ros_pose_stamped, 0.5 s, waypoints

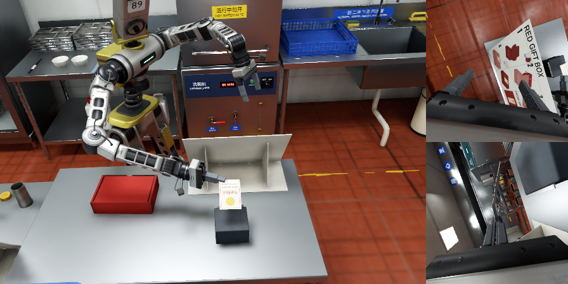R 637 -351 981, 98 18 -10, -12 8 -99, 0. L 614 -8 1158, 34 -3 -94, -8 -100 0, 100. Base. Camera 1050 -1167 1867, -38 70 -61, 89 44 -5
right_pose: {position: {x: 0.6368, y: -0.3507, z: 0.9808}, orientation: {x: -0.545, y: 0.503, z: -0.405, w: 0.535}}
right_gripper: {position: 0.0001}
left_pose: {position: {x: 0.6139, y: -0.0084, z: 1.1578}, orientation: {x: 0.984, y: -0.038, z: 0.172, w: 0.008}}
left_gripper: {position: 0.1004}
base: {forward: 0.0000, left: 0.0000, turn_left: 0.000}

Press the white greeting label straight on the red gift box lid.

right_pose: {position: {x: 0.6369, y: -0.3507, z: 0.9807}, orientation: {x: -0.545, y: 0.502, z: -0.405, w: 0.535}}
right_gripper: {position: 0.0000}
left_pose: {position: {x: 0.6139, y: -0.0085, z: 1.1578}, orientation: {x: 0.984, y: -0.038, z: 0.172, w: 0.008}}
base: {forward: 0.0000, left: 0.0000, turn_left: -0.047}
